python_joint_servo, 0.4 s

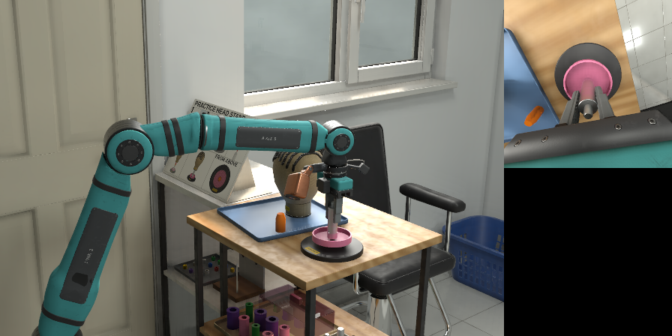R joints 16 17 79 0 84 166, 798 -215 100, 0 0 -100, -5 -100 0, 27. Camera -309 -1720 817, 47 83 -30, 87 -49 0
arm.servo_j([0.284, 0.292, 1.377, -0.001, 1.467, 2.903])
arm.gripper.move(0.027)

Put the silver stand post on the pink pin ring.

arm.servo_j([0.285, 0.293, 1.379, 0.000, 1.466, 2.903])
arm.gripper.move(0.042)
